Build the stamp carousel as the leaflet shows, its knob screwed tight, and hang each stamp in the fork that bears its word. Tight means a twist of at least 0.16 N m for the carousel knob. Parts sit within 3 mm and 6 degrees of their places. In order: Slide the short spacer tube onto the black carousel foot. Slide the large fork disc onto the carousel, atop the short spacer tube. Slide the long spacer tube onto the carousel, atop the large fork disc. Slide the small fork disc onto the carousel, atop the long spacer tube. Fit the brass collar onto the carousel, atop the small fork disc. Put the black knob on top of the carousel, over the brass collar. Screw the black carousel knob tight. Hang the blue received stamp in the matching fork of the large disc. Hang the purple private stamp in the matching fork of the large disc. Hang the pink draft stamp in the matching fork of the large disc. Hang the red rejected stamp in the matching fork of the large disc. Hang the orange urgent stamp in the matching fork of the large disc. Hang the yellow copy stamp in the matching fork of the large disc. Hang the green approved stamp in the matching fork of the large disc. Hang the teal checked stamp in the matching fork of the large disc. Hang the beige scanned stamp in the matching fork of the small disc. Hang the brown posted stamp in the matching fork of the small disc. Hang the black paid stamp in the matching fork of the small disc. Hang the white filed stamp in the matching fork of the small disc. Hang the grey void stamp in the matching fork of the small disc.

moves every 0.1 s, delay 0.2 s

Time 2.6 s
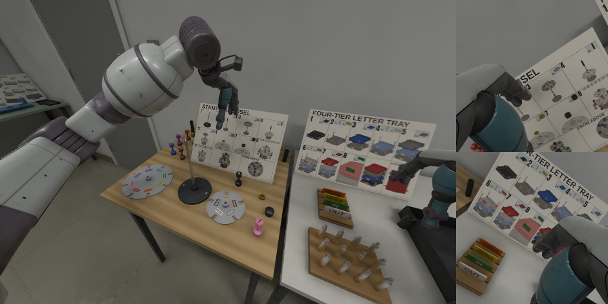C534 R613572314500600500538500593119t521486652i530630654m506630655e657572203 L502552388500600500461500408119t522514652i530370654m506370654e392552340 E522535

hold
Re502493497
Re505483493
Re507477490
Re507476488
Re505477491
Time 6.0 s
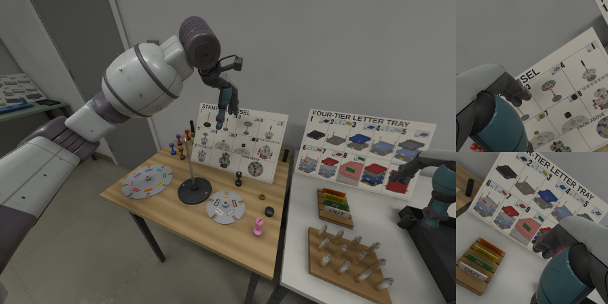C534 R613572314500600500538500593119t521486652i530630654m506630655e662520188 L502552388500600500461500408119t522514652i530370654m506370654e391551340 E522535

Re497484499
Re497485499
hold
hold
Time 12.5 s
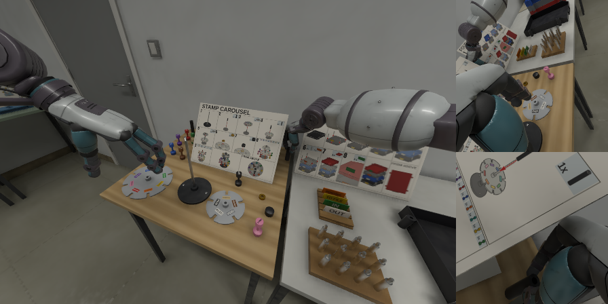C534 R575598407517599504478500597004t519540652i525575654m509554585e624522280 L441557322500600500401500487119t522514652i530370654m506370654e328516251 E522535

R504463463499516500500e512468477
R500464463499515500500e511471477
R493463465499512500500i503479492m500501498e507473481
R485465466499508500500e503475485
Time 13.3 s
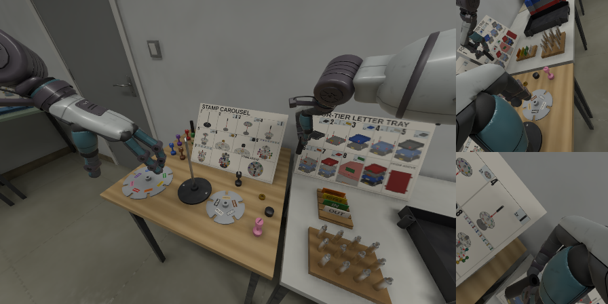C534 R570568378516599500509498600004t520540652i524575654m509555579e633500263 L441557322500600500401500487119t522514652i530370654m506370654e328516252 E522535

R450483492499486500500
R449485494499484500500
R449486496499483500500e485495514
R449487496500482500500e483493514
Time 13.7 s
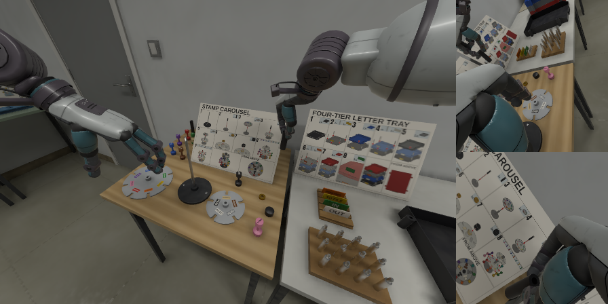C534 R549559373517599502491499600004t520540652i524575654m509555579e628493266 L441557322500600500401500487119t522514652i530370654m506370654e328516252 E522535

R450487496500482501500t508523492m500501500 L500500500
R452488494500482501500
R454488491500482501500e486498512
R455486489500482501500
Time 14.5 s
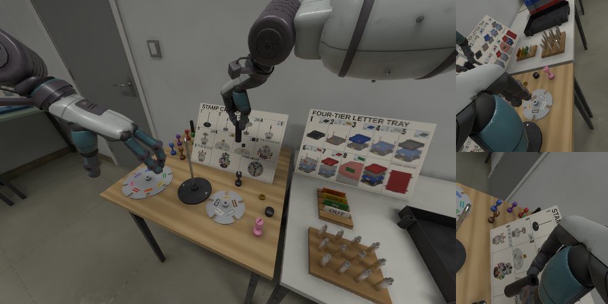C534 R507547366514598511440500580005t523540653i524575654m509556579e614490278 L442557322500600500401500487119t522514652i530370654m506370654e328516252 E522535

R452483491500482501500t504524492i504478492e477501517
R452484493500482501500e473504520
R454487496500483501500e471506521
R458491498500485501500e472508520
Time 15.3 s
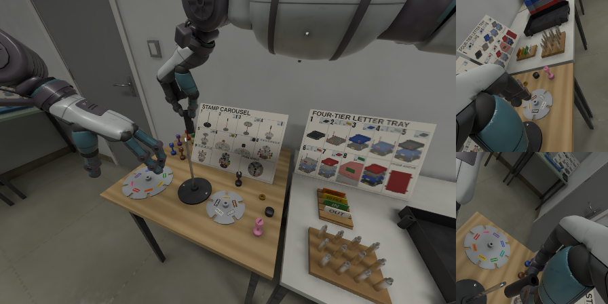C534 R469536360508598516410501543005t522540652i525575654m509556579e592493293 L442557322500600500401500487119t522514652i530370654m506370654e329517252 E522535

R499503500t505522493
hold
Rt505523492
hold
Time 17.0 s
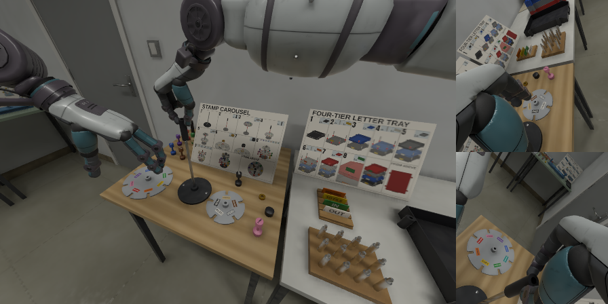C534 R466543361504599516408498540005t522540653i524575654m509556579e591498295 L441557322500600500401500487119t522514652i530370654m506370654e328516252 E522535

R500504500
hold
hold
R500507500e500500500
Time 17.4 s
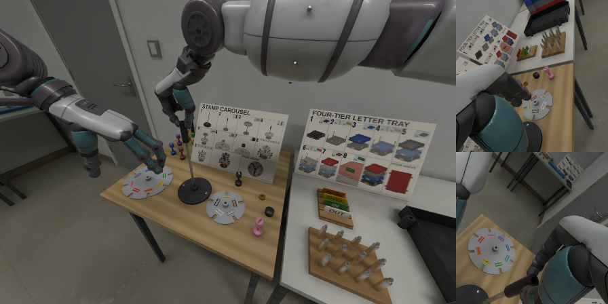C534 R466545361504599516408498540005t522540653i524575654m509556579e592499296 L442557322500600500401500487119t522514652i530370654m506370654e328516252 E522535

R500515500e501504501
R500522501498500502500e504514503
R501525502494500503500e503522506
R502517503489499505500e501524507
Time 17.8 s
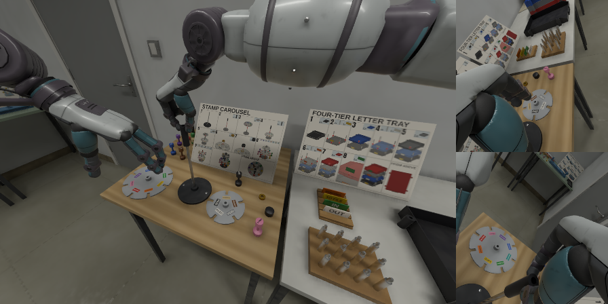C534 R466549361504599515408498540005t522540652i524575654m509556579e592500296 L442557322500600500401500487119t522514652i530370654m506370654e328516252 E522535

R502506504486499506500
R501501504484500507500
R501500504484500507500
R502501504484499507500
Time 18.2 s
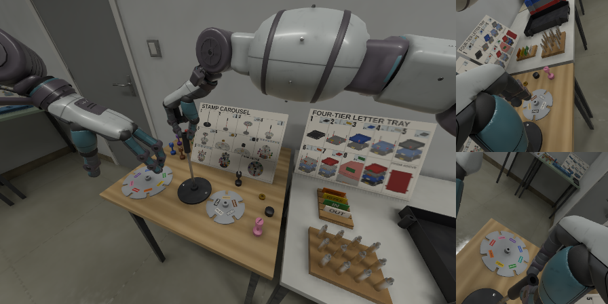C534 R466555361497600498408497539005t523540652i524575654m509556579e593509299 L441557322500600500401500487119t522514652i530370654m506370654e328516252 E522535

R502503504484499507500
R501513503486500506500e496524505
R501525503488500505500e497526504
R500538502493500503500e499529503
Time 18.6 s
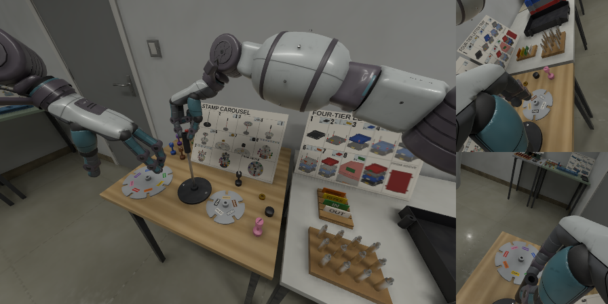C534 R467556362486596475408497539005t524540652i524575654m509556579e590521302 L441557322500600500401500487119t522514652i530370654m506370654e328516252 E522535

R500548501497500501500e502530501
R500551501e502528500
R500550501e501527500
R500547500e501526499
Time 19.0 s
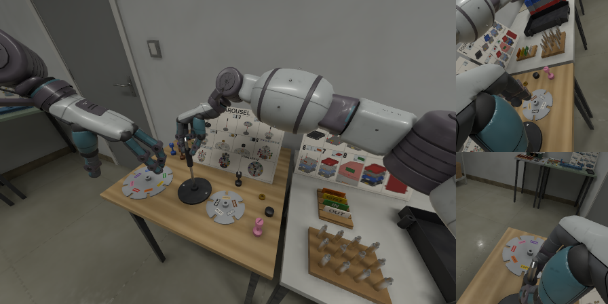C534 R467573362483593466408497539005t524540652i524575654m509556579e590533303 L442557322500600500401500487119t522514652i530370654m506370654e328516252 E522535

R500543500e500525499
R500536500t502523492e500519499
R500527500e500514499
R500515500e500508499
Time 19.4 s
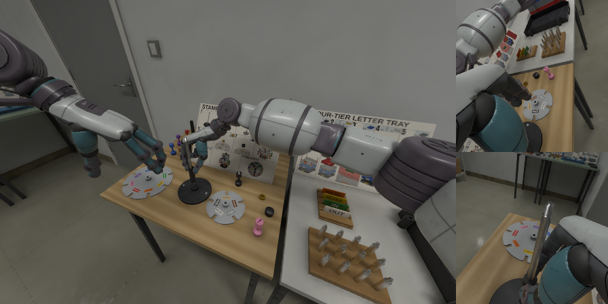C534 R467593362483593466408497539005t524540652i524575654m509556579e590545303 L442557322500600500401500487119t522514652i530370654m506370654e328516252 E522535

R500507500t501517495i502483495e499504500
R500503501t501506499i501494499e500500500
Rt501500500i501500500
Rt500499500i500501500
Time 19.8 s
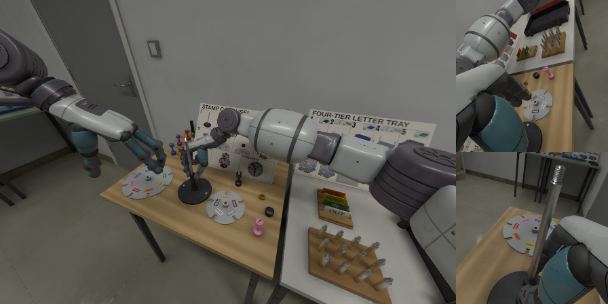C534 R467599362483593466408497539005t524540653i524575655m509556579e590549303 L442557322500600500401500487119t522514652i530370654m506370654e328516252 E522535

R500501500499500500500
Rt500499499i500500499
Rt500497499i500503499
Rt500497500
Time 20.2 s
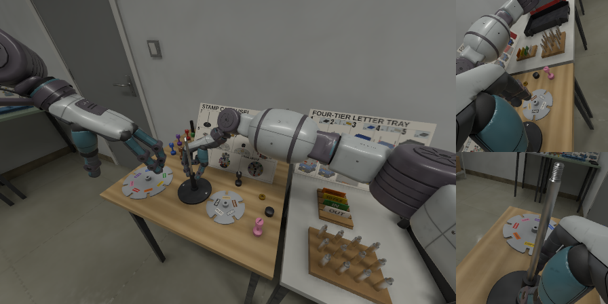C534 R467599362483592466408498539008t524538653i524577655m509556579e590549303 L441557322500600500401500487119t522514652i530370654m506370654e328516252 E522535

hold
Rt499499501i499502501m500499506
Rt498499501i499502501m500500507
Rm500500507
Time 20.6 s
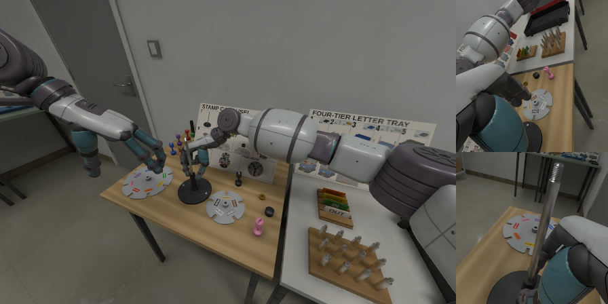C534 R467599362483592466408498539013t524535653i524580654m509556579e590549303 L442557322500600500401500487119t522514652i530370654m506370654e328516252 E522535

Ri500501500m500502505
R500499500t499499500i499502500m500500503 L499499501
R501496502t499496500i499504500m500500503 L494497506500497500500
R502491504500501500500 L488493513500494500500
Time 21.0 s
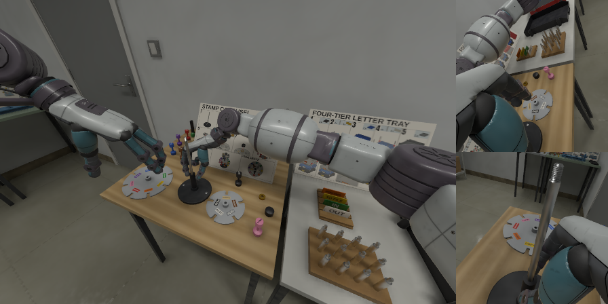C534 R467599362483592466408498539015t522534653i523582655m509556588e590549303 L441557322500600500401500487119t522514652i530370654m506370654e328516252 E522535

R503485509500504500500m500500502 L481488522500491500500
R504480515500507499500 L475484529500488500500
R504481520499512498500m500499502 L470482534500486500500
R503483522499516498500e502475500 L468481537500485500500
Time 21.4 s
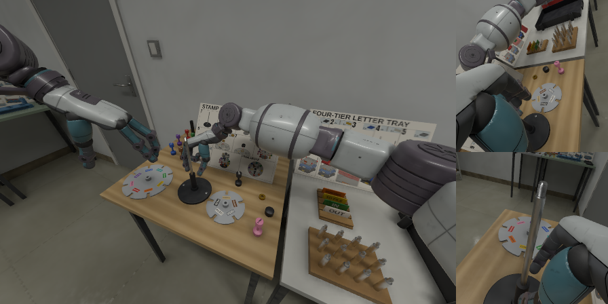C534 R468594365482592467410498543020t521530653i522586655m509556591e590547303 L435553330500600500403500476119t522514652i530370654m506370654e328515250 E522535

R500487522499518498500e499473501 L467480538501484500500
R495488520499518498500 L467480538501484501500
R487490517499518498500 L467480537501484501500
R480491515499518498500 L469481536500485501500e502500511
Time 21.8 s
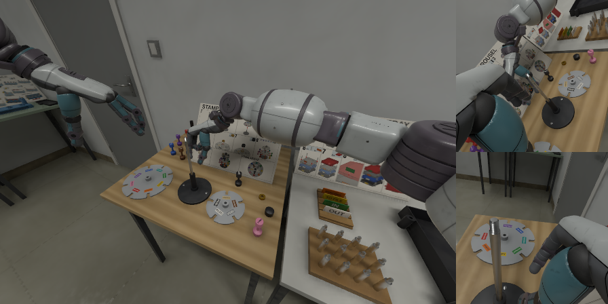C534 R468587374477592469423502563020t521530653i522586655m509555592e590537303 L421545346501600500411501455119t522514652i530370654m506370654e329513249 E522535

R469493511499518498500e475467507 L473483531501487501500e502501511
R460495507499518498500e467467508 L478487525501489501500
R453498502500517498500e464483509 L484491517501493500500
R450502498500517499500e465504510 L491494511501496500500
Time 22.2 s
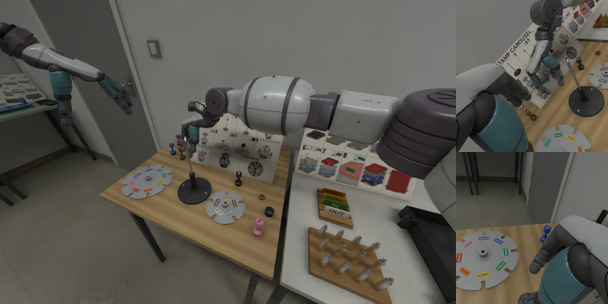C534 R457583380472592473442506581020t521530653i522586655m509555592e583525305 L409537360500600499422500437119t522514652i530370654m506370654e329512253 E522535

R451506496501518500500e468521510 L496497506501497501500
R454510495502518501500e469527509
R460514493503518502500e472524507
R465518492503518502500e475527505
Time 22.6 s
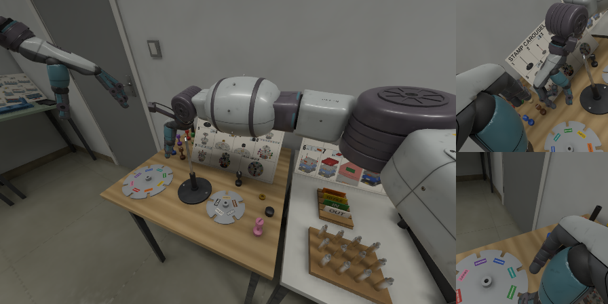C534 R437585380467592481465507594020t521530653i522586655m509555592e568525310 L405535364500600500427500432119t522514652i530370654m506370654e330512255 E522535

R472526491503518503500e480535503
R479532491503517504500e484544501
R487534493503513505500e491541499
R494532494503510505500e498535497
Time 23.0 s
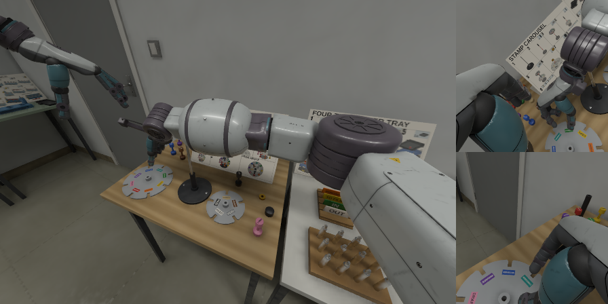C534 R423594377460591493491503600020t521530653i522586655m509555592e557538312 L405535364500600500427500432119t522514652i530370654m506370654e330512255 E522535

R498525495502507504500e500528497
R499517496501504503500e500525497
R500508499
R500503500
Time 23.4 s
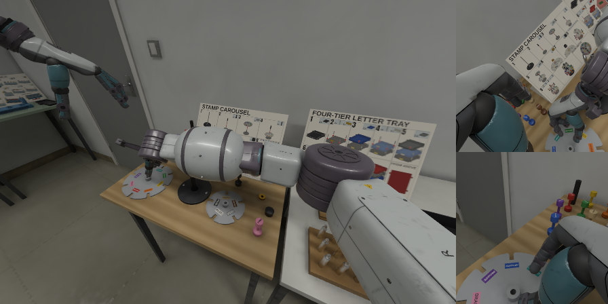C534 R420605375453588502505500600020t521530653i522586655m509555592e555553311 L405535364500600500427500432119t522514652i530370654m506370654e330512255 E522535

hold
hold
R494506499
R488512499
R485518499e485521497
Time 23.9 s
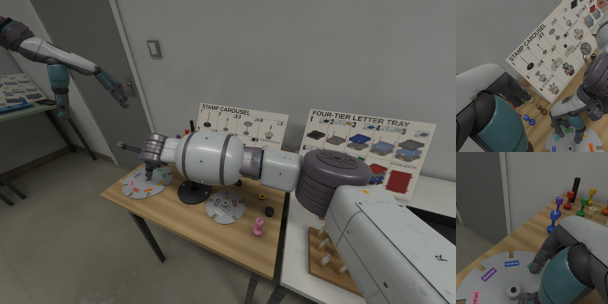C534 R420606375453588502505500600020t521530653i522586655m509555592e555557311 L405534364500600500427500432119t522514652i530370654m506370654e330512255 E522535

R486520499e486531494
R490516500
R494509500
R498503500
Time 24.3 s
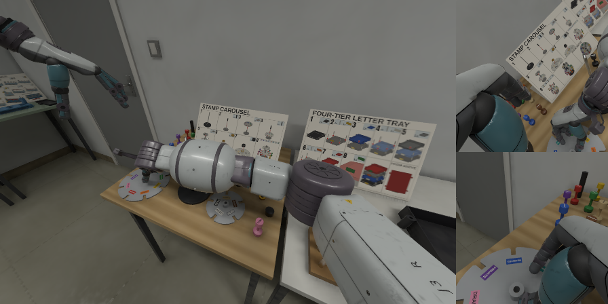C534 R414613375453588502505500600020t521530653i522586655m509555592e549565310 L405535364500600500427500432119t522514652i530370654m506370654e330512255 E522535

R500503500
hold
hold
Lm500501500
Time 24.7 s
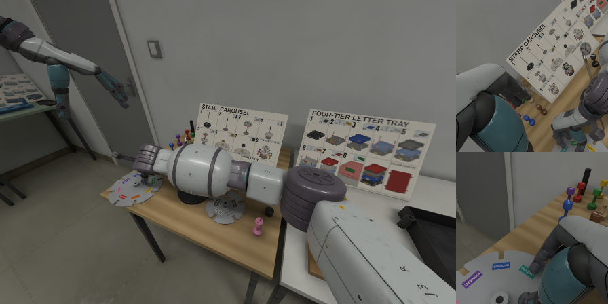C534 R413615375453588502505500600019t521531653i522586655m509555592e547567309 L405534364500600500427500432119t522514652i530370654m506370654e330512255 E522535

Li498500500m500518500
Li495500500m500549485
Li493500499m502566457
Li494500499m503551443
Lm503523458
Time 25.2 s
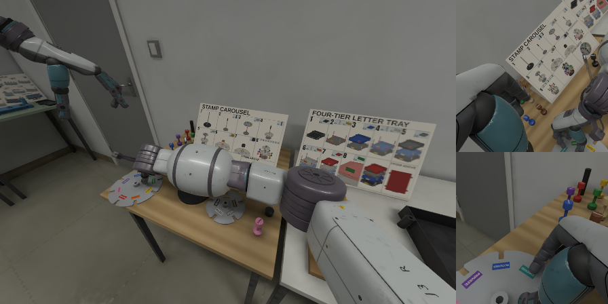C534 R413615375453588502505500600019t521531653i522586655m509555592e547567309 L405534364500600500427500432104t522514652i526371653m506409646e330512255 E522535

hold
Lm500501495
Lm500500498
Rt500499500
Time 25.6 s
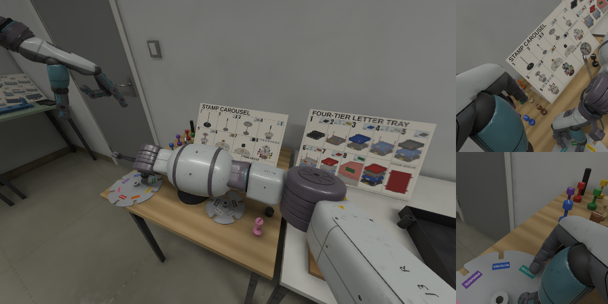C534 R413615375453588502505500600019t521531653i522586655m509555592e547567309 L405534364500600500427500432085t522514652i522371653m509446594e330512255 E522535

R500501500 L499504501t500497501i500510502
R500497500 L498512502499500499500t500494501i500513502
R502489500 L497520502497500498500t500491501i500514501
R507477499501499500500 L497525503497499497500t500490500i500511500
R513467497501498499500e515480504 L497527503497499497500t500490500i500510500
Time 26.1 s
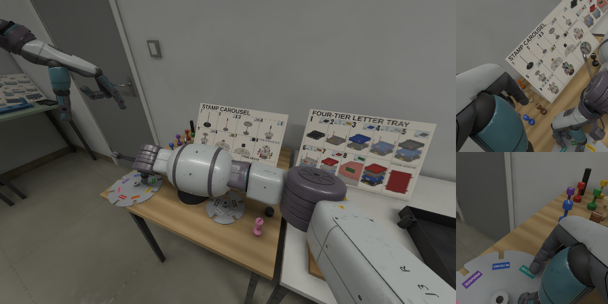C534 R413615375453588502505500600020t521530653i522586655m509555592e547567309 L405537365500600500427500432078t522511653i522380654m509445593e330512254 E522535

R520459494500497498500e521473504 L497528503497499497500t500490500i500510500
R524455493500496498500e525471503 L496529503497499497500t500490500i500511500
R527454493500495498500e529463502 L496529503497499497500t500489500i500511500
R528455493500495498500e531451501 L496529503497499497500t500489500i500511500
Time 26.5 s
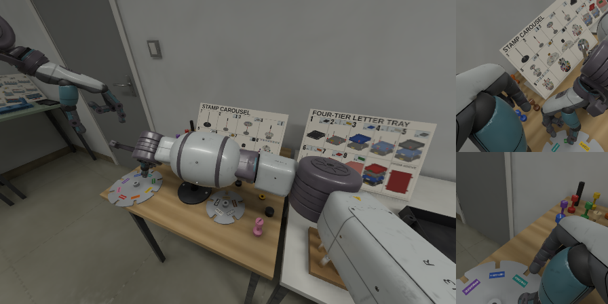C534 R418601374454589502503499600020t521530653i522586655m509555592e554559310 L403548366505600495428500431058t522498653i522394654m509445593e329512253 E522535

R529454492500495498500e531452498 L496529504497499497500t500489500i500505500
R530456491500495497500e532448494 L496529504497499497500t499489500i500504500
R532457491500495497500e530451492 L496529503497499497500t500496500i499500500
R533457491500495497500e533462489 L496529503497499497500t500497500i501507500m500500499
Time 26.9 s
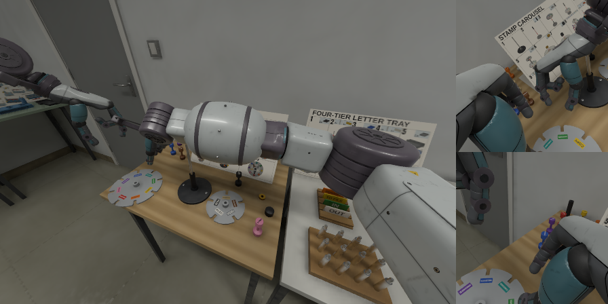C534 R430582370456590501496498600020t521530653i522586655m509555592e567541311 L402561367510599490428500430038t522484653i522407654m509446593e329513253 E522535

R535459491500495498500e531471488 L496529503497499497500t500501500i500501500m499500500
R536461491500494498500 L496529504497499497500t500498500i500501500
R538464489500494497500 L496528503497499497500t500498500i500502500
R541468488500494497500 L496528503497499497500t501488498i502512498m501500498
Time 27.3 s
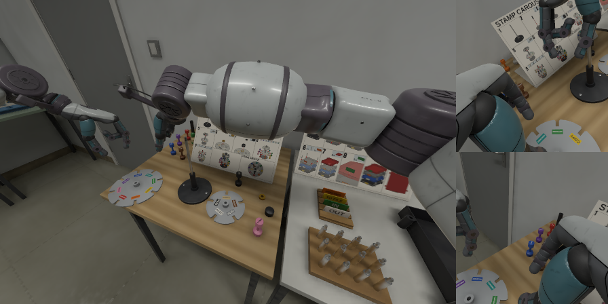C534 R445564366460592499489496599020t521530653i522586655m509555592e581524306 L400574368515598485429500429030t521479653i522411655m509446592e329515255 E522535

R543471487500494497500e537484480 L496529503497499497500t500498500i500499500m501500500
R546477487499494497500 L497529504497499497500t500500501m500500501
R549484486500493497500e538505479 L496529503497500497500
R550491485500493497500e540511477 L496529503497499497500
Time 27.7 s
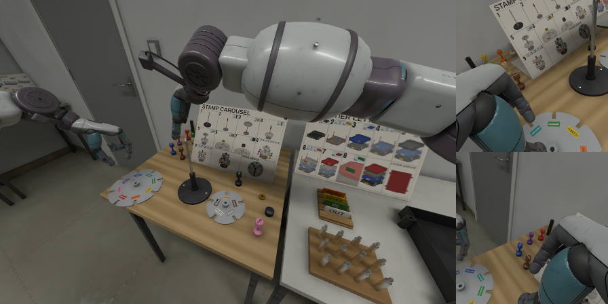C534 R462550361464593497481496598020t521530653i522586655m509555592e596517299 L399586369520596481430500428020t522472652i523416654m509446592e329518258 E522535

R551498485499494497500e540508474 L497529504497499497500
R551502484499494497500e539509472 L496526503497499497500
R550507484500494497500e540512469 L497520502
R550511483500494497500e537512468 L498513501499500499500
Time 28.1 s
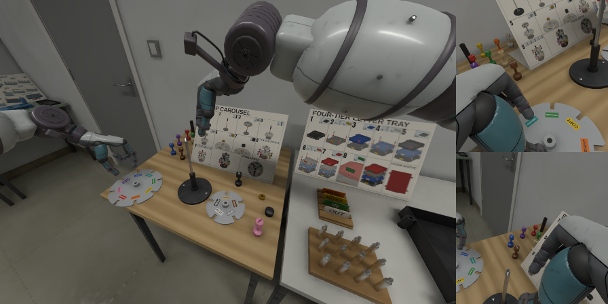C534 R484545354468595495472496596020t521530653i522586655m509555592e614519288 L398599371525594476431500427027t521475654i522410655m508446593e330521262 E522535

R550514483499494497500e535513467
R549516483499494497500e533515466 L500501500
R548517483500495498500e531515464
R547517483500495498500
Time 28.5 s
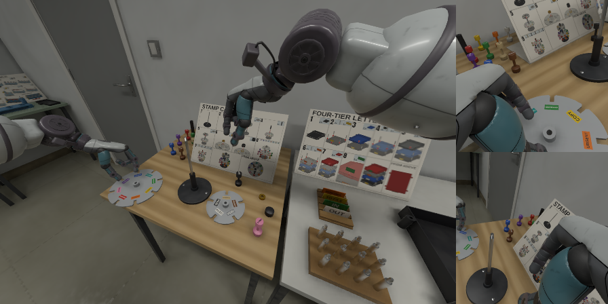C534 R506549347473596493463496593020t521530653i522586655m509555592e631525274 L397605371527593474431500427027t521475654i522410655m508446593e330523265 E522535

R547518483499495497500
R547518482499495497500
R547519482500495497500e524512458
R547520483500495497500e522511458
